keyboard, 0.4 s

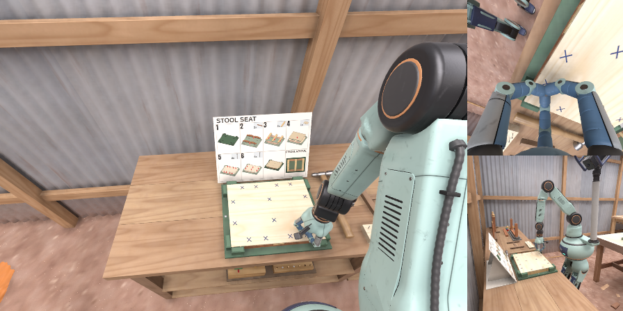R 263 720 274, 0 100 -1, -9 1 100, 0, tips 0 -5 131, 6 3 132, -6 3 132. Base. Head -5 48. Camera 1563, 0 74 67, 100 0 0

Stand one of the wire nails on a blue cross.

> d1 f11 w7 z16
